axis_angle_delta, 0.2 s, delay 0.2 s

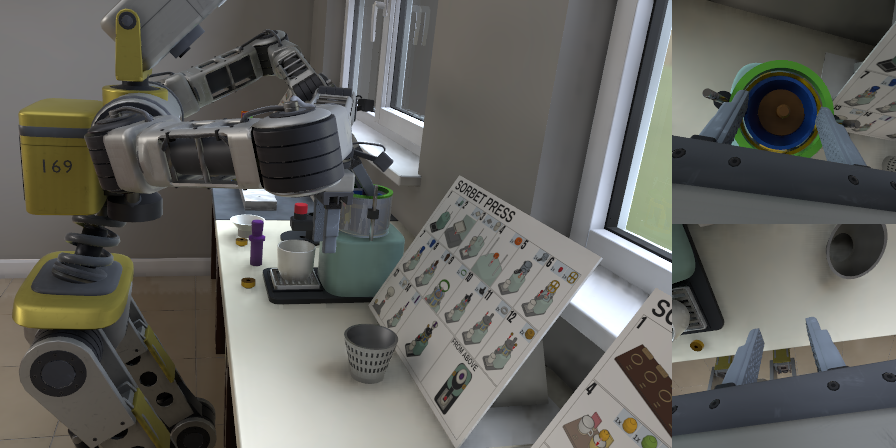R 339 -169 182, 0 0 -100, 9 -100 0, 46. L 462 53 215, 57 1 -82, 1 -100 0, 73. Base. Camera 142 -1063 497, 22 93 -30, 97 -21 8

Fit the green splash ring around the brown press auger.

right position: 0.0 0.0 0.0
left position: 0.0 0.0 -0.2; gripper: 6.3
base: 0.0 0.0 0.0
